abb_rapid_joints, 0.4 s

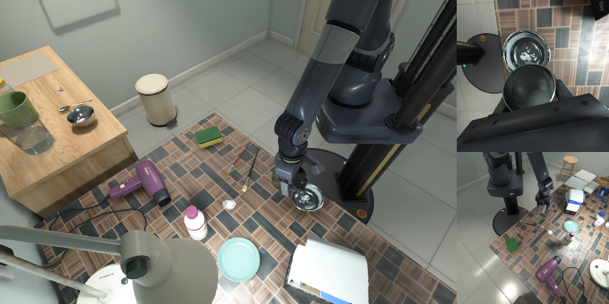R joints -50 47 100 15 35 68, 291 329 822, -13 7 -99, 50 86 0, 68. Torso joints 517. Camera 442 729 1470, 5 -62 -78, -100 -4 -4
MoveAbsJ [-50.1,47.3,99.7,14.9,35.4,67.9], vmax, fine, tool0;
g_MoveTo 68.3;
Set_torso [517.5];

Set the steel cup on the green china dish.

MoveAbsJ [-42.1,49.0,96.8,34.7,48.3,45.6], vmax, fine, tool0;
g_MoveTo 52.9;
